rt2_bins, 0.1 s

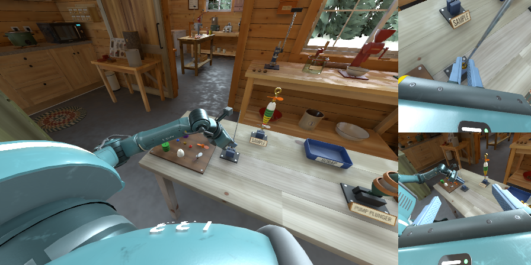R 288 -308 364, 54 79 -28, 83 -56 3, 110. L 511 98 74, 51 -49 -71, -69 -72 0, 13. Base. Head 28 41. Camera 104 40 474, 66 35 -66, 47 -88 0

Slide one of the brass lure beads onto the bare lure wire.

0 128 128 128 128 128 128 0 128 128 128 128 128 128 255 128 128 128 128 128
